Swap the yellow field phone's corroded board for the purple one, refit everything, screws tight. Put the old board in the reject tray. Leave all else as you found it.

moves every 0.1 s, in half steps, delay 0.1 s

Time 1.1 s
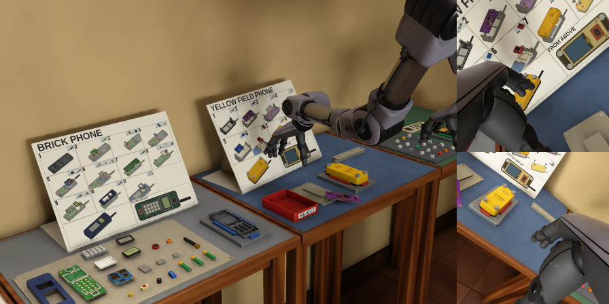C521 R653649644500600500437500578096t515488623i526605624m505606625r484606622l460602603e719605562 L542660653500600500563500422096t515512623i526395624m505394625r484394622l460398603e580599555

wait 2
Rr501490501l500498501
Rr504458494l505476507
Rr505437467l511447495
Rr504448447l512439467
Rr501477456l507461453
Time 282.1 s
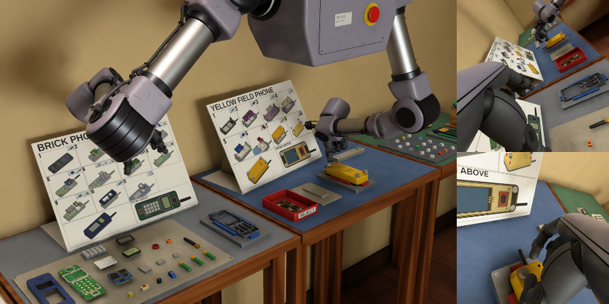C521 R577672677500600500522500598010t516529609i522564610m505543574r489540566l473538559e612604585 L442626575514598511435517426096t515512623i526395624m505394625r484394622l460398603e449574479

hold
R502500506
R517500525
R534500549500502500500
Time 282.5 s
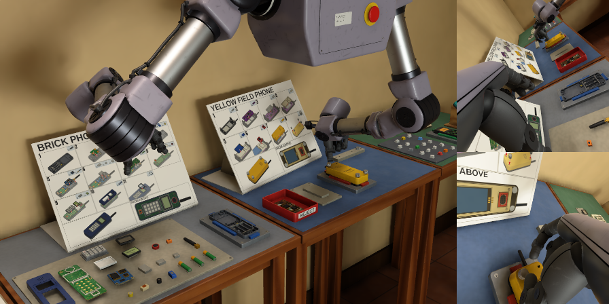C521 R578673679500600500522500598010t516529609i522564610m505543574r489540566l473538559e613603587 L442626574514599511435517426096t515512623i526395624m505394625r484394622l460398603e449574479

R548498571
R555500583500502500500
R560500590500502500500
R563500591499504498500
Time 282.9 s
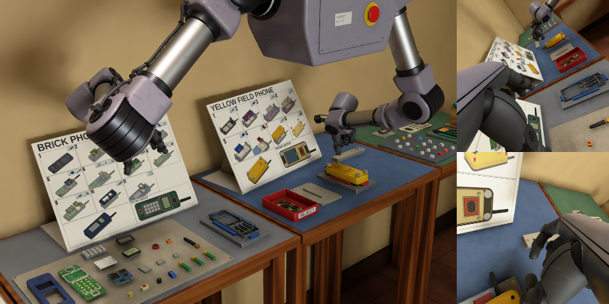C521 R589673696500600500523500597010t516529609i522564610m505543574r489540566l473538559e621601603 L442626575514598511435517426096t515512623i526395624m505394625r484394622l460398603e449574479

R560498590
R558498586500502500500
R562500589
R559502588502502499500
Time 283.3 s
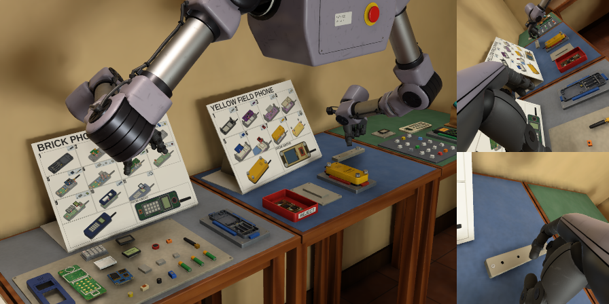C521 R601673714500600499525501597010t516529609i522564610m505543574r489540566l473538559e624597616 L442626575514598511435517426096t515512623i526395624m505394625r484394622l460398603e449574479

R557510587502504499500
R550524576
R530546546
R511562515
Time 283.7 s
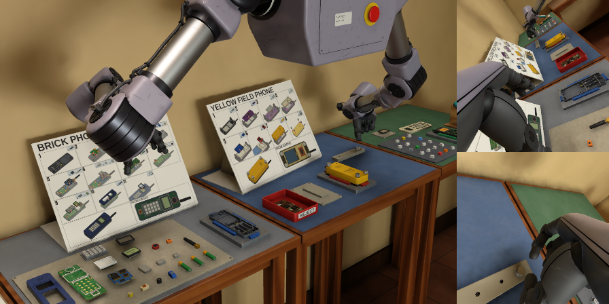C521 R613676731499600500526501596010t516529609i522564610m505543574r489540566l473538559e618595632 L442626575514598511435517426096t515512623i526395624m505394625r484394622l460398603e449574479

R499556498
R497536497
R497516499
hold
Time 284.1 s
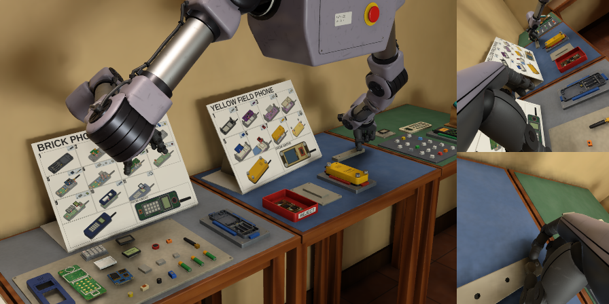C521 R613686732500600500526500596010t516529609i522564610m505543574r489540566l473538559e607596638 L442626575513599511435517426096t515512623i526395624m505394625r484394622l460398603e449574479

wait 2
Rt500502500i500498500
Rt500505500i500495500
Ri500495500
Ri500495500
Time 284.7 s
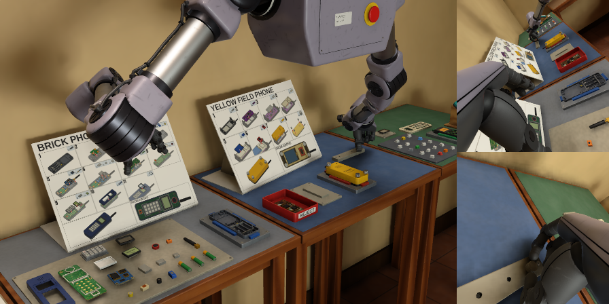C521 R613686732500600500526500596008t516530609i522562610m505543574r489540566l473538559e607596638 L442626575514599511435517426096t515512623i526395624m505394625r484394622l460398603e449574479

Rt500502500i500495500
Rt500500499i500498499
Rt501505497i500494496m500500498r500501498l500500498
Rt501510494i499490493m500500497r500500497
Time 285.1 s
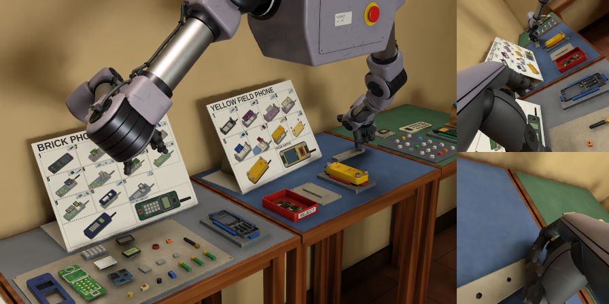C521 R613686732500600500526500596003t515532609i522558610m505543574r489540566l473538559e607596638 L442626575514598511435517426096t515512623i526395624m505394625r484394622l460398603e449574479

Rt502512494i499489493m500500497l500500497
Rt502512495i499487493m500500497r500500497
Rm500500497r500500497l500500498
R500492500m500500497l500500498
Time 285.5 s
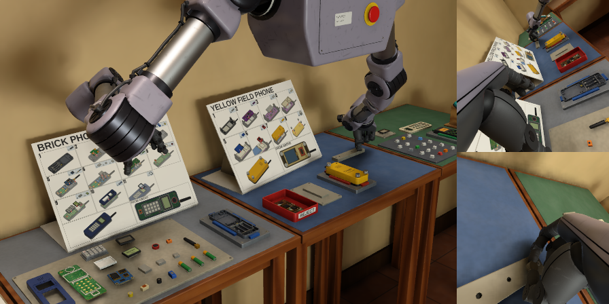C521 R613686732500600500526500596001t515534607i522557609m505544570r489540562l473538556e607596638 L442626575514598511435517426096t515512623i526395624m505394625r484394622l460398603e449574479

R501480497m500500497r500500497l500500498
R502460499i499487492m500500497l500501498
R498444496
R483442475m500500497r500501498l500501498
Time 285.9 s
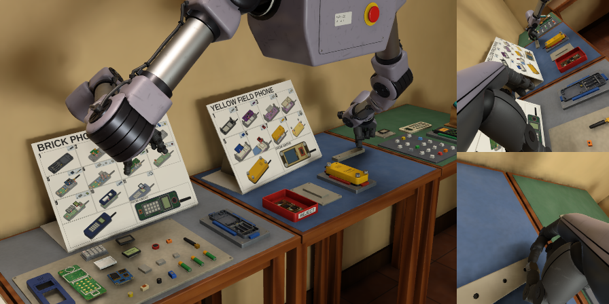C521 R613681732500600500527500596001t515534608i522557610m505544567r489540559l473538554e612596636 L442626574514599511435517426096t515512623i526395624m505394625r484394622l460398603e449574479

R467452449
R457474425
R451492416m500501498r500501499l500501499
R448500414
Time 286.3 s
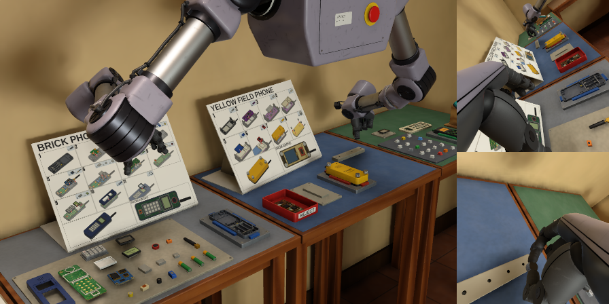C521 R607671722500600500526500596001t515534608i522557610m505544564r488541557l473539552e624595624 L442626575514598511435517426096t515512623i526395624m505394625r484394622l460398603e449574479

R447502412
R449502415r500501499l500501499
R449502415
R448502414
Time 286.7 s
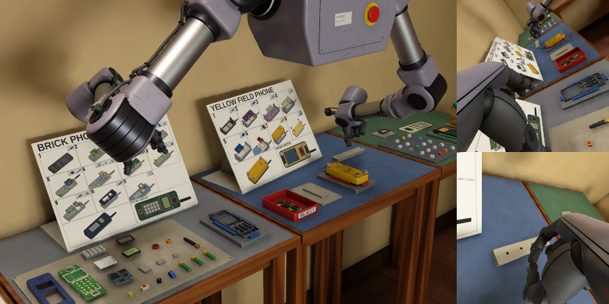C521 R595671701500600500527500596002t515534608i522557610m505545562r488542556l472540551e624599605 L442626575514599511435517426096t515512623i526395624m505394625r484394622l460398603e449574479

R451502416
R463506440
R476510460
R490510481
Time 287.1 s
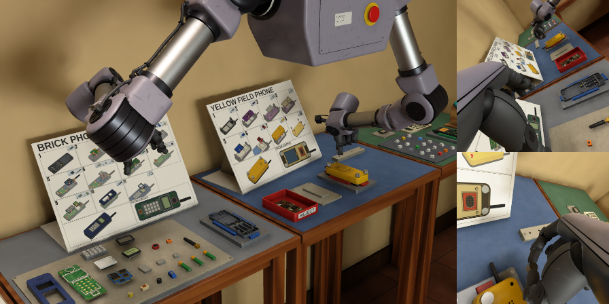C521 R585672685500600500526500596002t515534608i522557610m505545562r488543556l472540551e619602592 L442626574514599511435517426096t515512623i526395624m505394625r484394622l460398603e449574479

R498510494
hold
hold
hold
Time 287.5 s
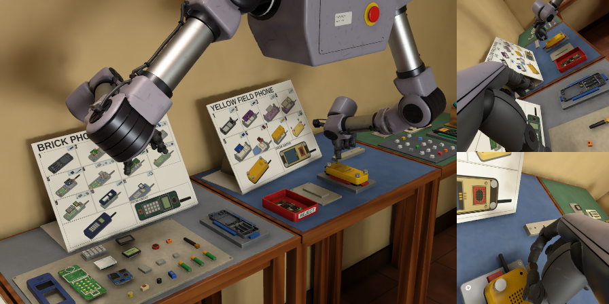C521 R585674684500600500526500596002t515534608i522557610m505545562r488543556l472540551e618602592 L442626575514599511435517426096t515512623i526395624m505394625r484394622l460398603e449574479

hold
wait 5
R499504498
R499508498
R497512499
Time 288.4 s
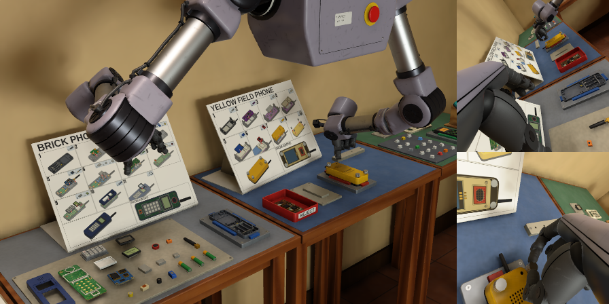C521 R585674683500600500526500596002t515534608i522557610m505545562r488543556l472540551e617602592 L442626575514599511435517426096t515512623i526395624m505394625r484394622l460398603e449574479

R497510499
R499510498
R499510498t503511495i499486491
R500510500
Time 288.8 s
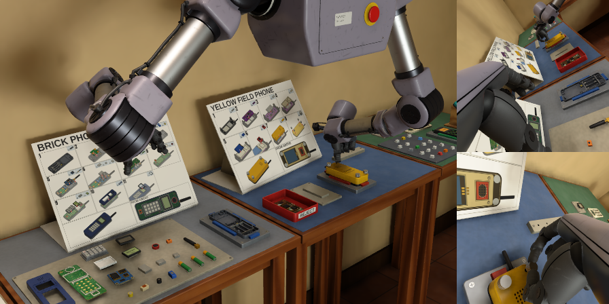C521 R584677683500600500526500596002t515534608i522557610m505545562r488543556l472540551e616603592 L442626575514599511435517426096t515512623i526395624m505394625r484394622l460398603e449574479

R500510500
R500500500
hold
hold
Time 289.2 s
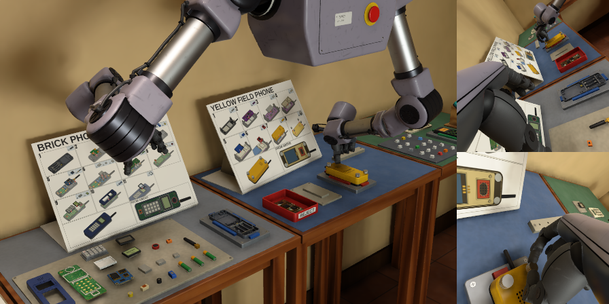C521 R584677683500600500526500596002t515534607i522556609m505545562r488543556l472540551e616603592 L442626575514599511435517426096t515512623i526395624m505394625r484394622l460398603e449574479

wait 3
Rt503510496i499490493
Rt503505499i500494496m500501499r500501499
R501500502t503504499m500501500r500501500
R501502502
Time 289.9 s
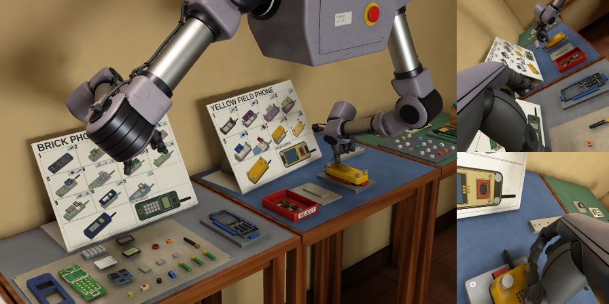C521 R584677683500600500526500596002t516533608i522556609m505545562r488543555l472540551e616603592 L442626575514599511435517426096t515512623i526395624m505394625r484394622l460398603e449574479

R503502501
R504502498
hold
R501502497
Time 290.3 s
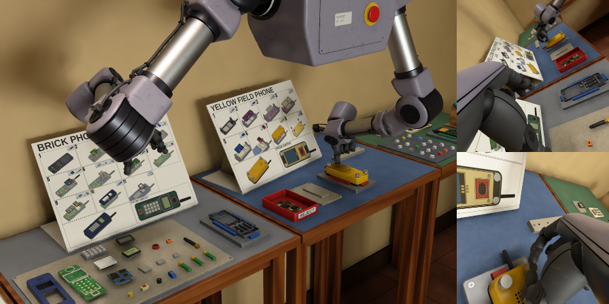C521 R585677683500600500526500596003t517533608i522556609m505546562r488544556l472540551e616603592 L442626575514599511435517426096t515512623i526395624m505394625r484394622l460398603e449574479

R500502496
R498502496t500506498r500499500
R497502497t500508498i499492496
R497502499t500509497i499491495
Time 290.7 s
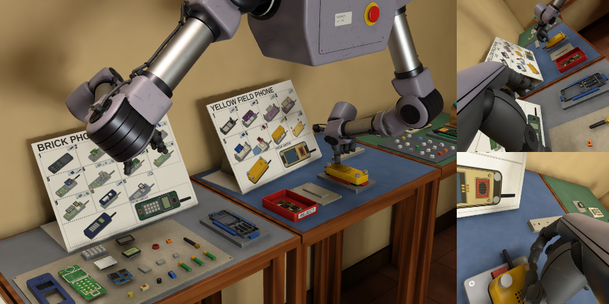C521 R584677683500600500526500596003t516533608i522556609m505546562r488543556l472540551e616603592 L442626575514598511435517426096t515512623i526395624m505394625r484394622l460398603e449574479

R498502501t501510496i499490494
Rt502511496i499489493
R499500503t503512495i499488492
R501500502
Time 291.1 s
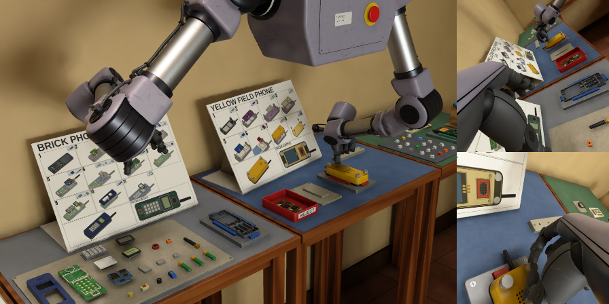C521 R584677683500600500526500596002t515534608i522556609m505546562r488543556l472540551e616603592 L442626575514598511435517426096t515512623i526395624m505394625r484394622l460398603e449574479

R502502499t503510496i499489493
Rt502506498i499492496
Rt502504499i500494497
Rt502506498i499493496
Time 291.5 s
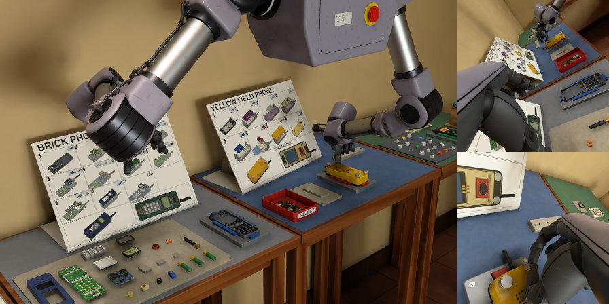C521 R584678683500600500526500596002t515534608i522556609m505546562r488543556l472540551e616603592 L442626575514598511435517426096t515512623i526395624m505394625r484394622l460398603e449574479

Rt502508497i499492495
Rt502509497i499490494
Rt502510496
Rt502512496i499488493
R498500501500502500500t502512495i499488492
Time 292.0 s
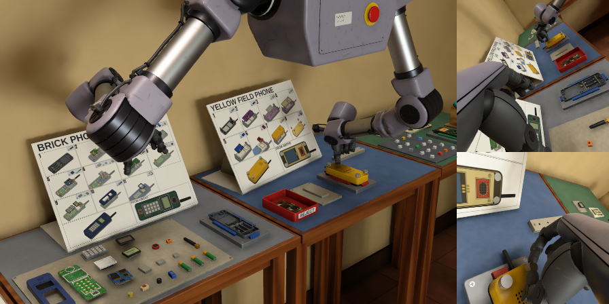C521 R584678683500600500526500596002t515534608i522556609m505546562r488543556l472540551e616603592 L442626575514598511435517426096t515512623i526395624m505394625r484394622l460398603e449574479

R497500503
R499502503t503510496i499489493
R502502504t503505499i500493496
R503500501t503504499i500494497
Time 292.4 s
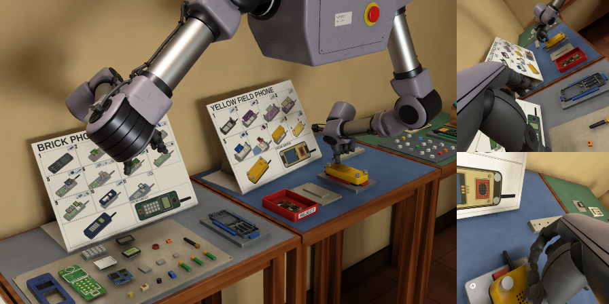C521 R584678684500600500527500596002t515534608i522556609m505546562r488543556l472540551e615603592 L442626575514598511435517426096t515512623i526395624m505394625r484394622l460398603e449574479

R502498499t502504499
R503500497
hold
R501502497
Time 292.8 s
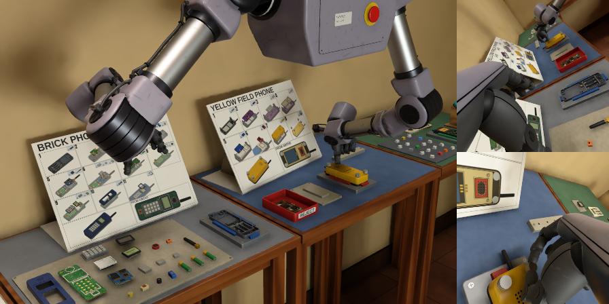C521 R585678683500600500527500596003t516533608i522556609m505546562r488543556l472540551e616603592 L442626575514599511435517426096t515512623i526395624m505394625r484394622l460398603e449574479

R500502496
R498502496
R497502497
R497504497
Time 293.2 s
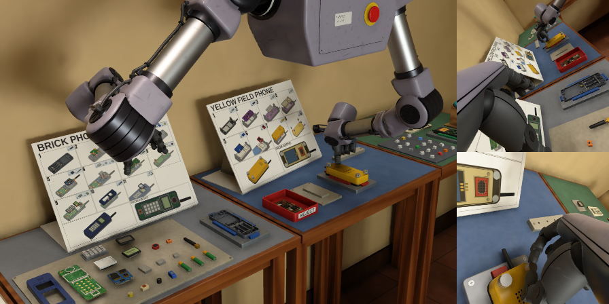C521 R585678683500600500527500596003t516533608i522557609m505546562r488543556l472540551e616603592 L442626575514598511435517426096t515512623i526395624m505394625r484394622l460398603e449574479

R497504497t501507498i500492496
R495502498t501508497i499491495
Rt501509496i499489494
R496502500t501510495i499488493
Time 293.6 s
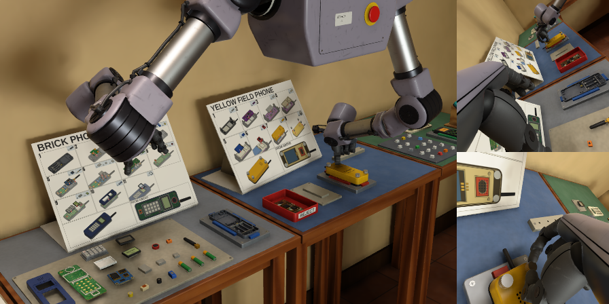C521 R585678683500600500527500596003t516534609i522557610m505546562r488543556l472540551e615603592 L443626575514598511435517426096t515512623i526395624m505394625r484394622l460398603e449574479

R494502502t502511494i499487492
Rt503513494i499486491
R496500502
R498502501
R499500498
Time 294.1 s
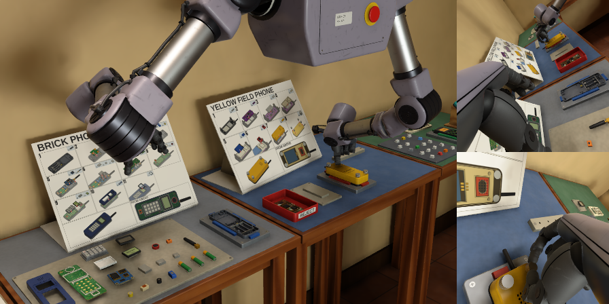C521 R585679683500600500527500596002t515534608i522556609m505546562r488543556l472540551e615603592 L443626575514598511435517426096t515512623i526395624m505394625r484394622l460398603e449574479

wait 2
Rt502510496i499490494
Rt501503498i500496498
Rt500499500i500501500
hold
Rt500499500i500501500
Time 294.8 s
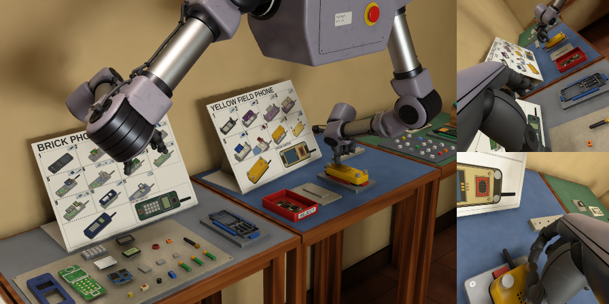C521 R584678683500600500527500596005t515532609i522558610m505546562r488543556l472540551e615603592 L442626575514599511435517426096t515512623i526395624m505394625r484394622l460398603e449574479

Rt500499500i500501500
Rt500497500i500503500
Rt501493500i501508500m500499503r500499503l500499502
Rt501495500m500499506r500499505l501498505
Ri500504500r500499505l501497505
R500496500m500500506r500499506l500498505
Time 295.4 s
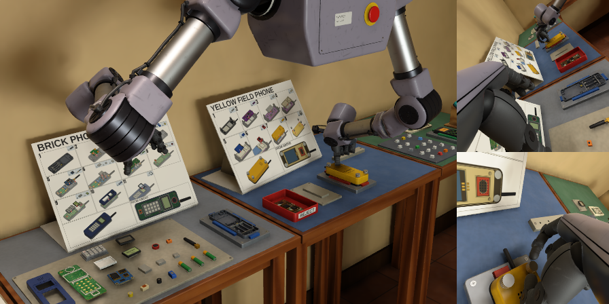C521 R584679683500600500527500596013t515527608i523566610m505544567r488542559l473539554e615603592 L442626575514599511435517426096t515512623i526395624m505394625r484394622l460398603e449574479

R500482500m500500505r500499505l500499504
R500466500t500501500m500499505r500499504l500500503
R500460500
R500466500
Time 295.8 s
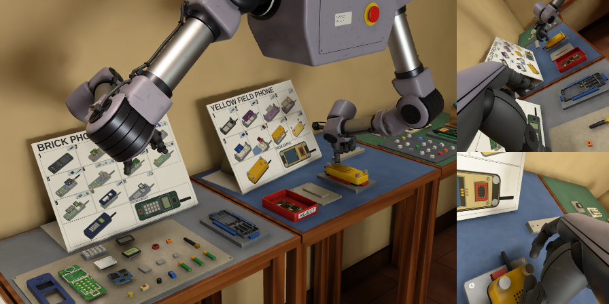C521 R584675683500600500527500596013t516527609i523566610m505544572r489541565l473537558e617602591 L442626575514598511435517426096t515512623i526395624m505394625r484394622l460398603e449574479

R500480500m500500501r500500501
hold
hold
hold
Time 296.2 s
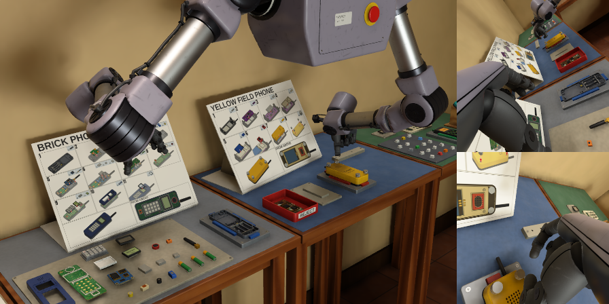C521 R584670683500600500527500596012t516528609i523566610m505544574r489540566l473537559e619601591 L442626575514599511435517426096t515512623i526395624m505394625r484394622l460398603e449574479

Rt500499501i500501502m500500501
Rt499493508i501509510m500501512
Rt499479515i502524516m500512533
Rt500470514i503534512m500541547
Rt500468506i503528504m500554538
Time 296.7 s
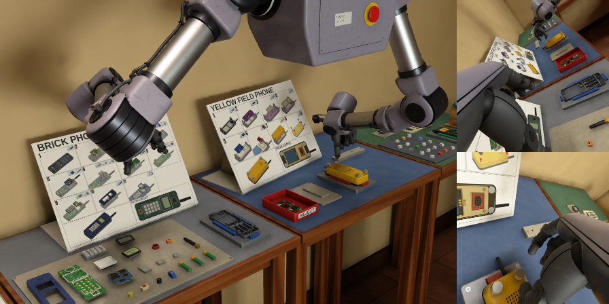C521 R584670683500600500527500596036t515515620i524583624m505548598r489540566l473537559e619601591 L442626575514599511435517426096t515512623i526395624m505394625r484394622l460398603e449574479

Ri501513499m500549517
Ri501506498m500529502
Ri500503499
hold
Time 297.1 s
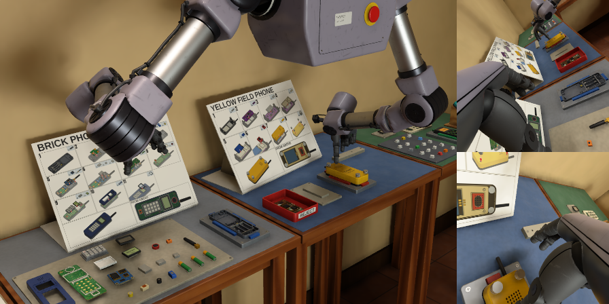C521 R584670683500600500527500596096t515488623i526605624m505605625r489540566l473537559e619601591 L442626575514599511435517426096t515512623i526395624m505394625r484394622l460398603e449574479

Rm500501500
hold
L500496500
R500502500e494490501 L500486500e500486500
Re490480502 L500478500e503478501
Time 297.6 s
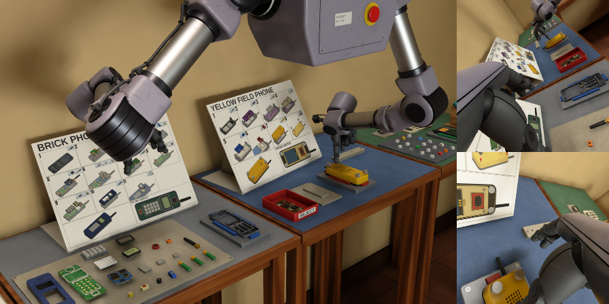C521 R584670683500600500527500596096t515488623i526606624m505606625r489540566l473537559e619601591 L442625575514599511435517426096t515512623i526395624m505394625r484394622l460398603e448573479

Re486474502 L500472500e503472501
Re486474502 L500470500e503470501
R500500500e488472503 L500468500e500468500
Re490478502 L500476500e500476500
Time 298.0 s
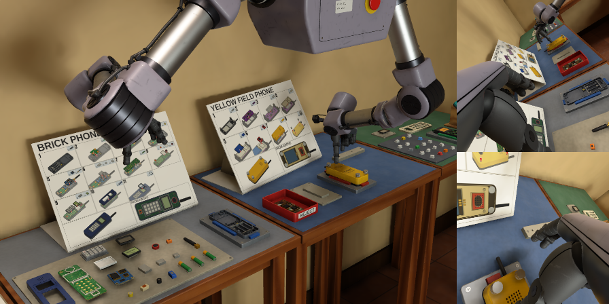C521 R584670683500600500527500596096t515488623i526606624m505606625r489540566l473537559e616595592 L442618575513599511435517426096t515512623i526395624m505394625r484394622l460398603e449566479

R500498500 L500486500e500484500
L500494500e500494500
hold
hold
hold
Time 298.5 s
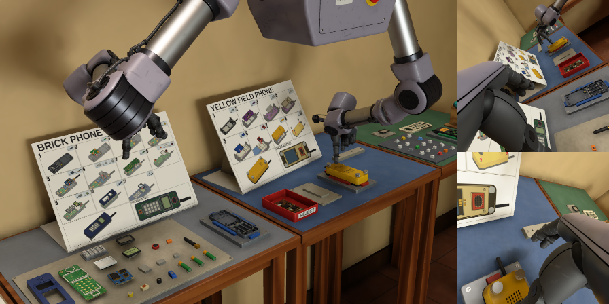C521 R584670683500600500527500596096t515488623i526606624m505606625r489540566l473537559e615593592 L442616575514599511435517426096t515512623i526395624m505394625r484394622l460398603e449564479

R502500499
hold
R500500500500496500500t500507501i499494501m500497500
R498500501500484500500t500510501i499490501m500494500
R500500500500470500500t500513501i499488501m500491500
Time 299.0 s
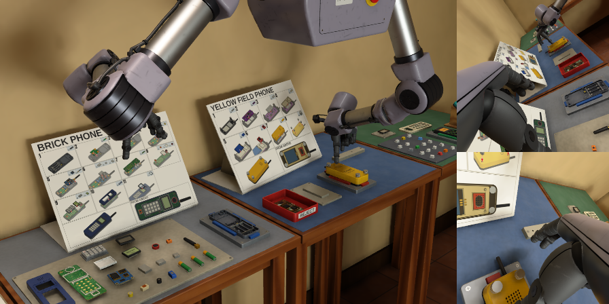C521 R584670683500600500524500597096t515492624i526602625m505605625r489540566l473537559e615593592 L442616575514599511435517426096t515512623i526395624m505394625r484394622l460398603e449564479

R502500499500454500500t500512500i499489500m500490500
R502500499500442500500t500511500i499490500m500489500
R501498502500436500500t500511500i499490500m500489500
R499498503500434500500t500511500i499490500m500489500
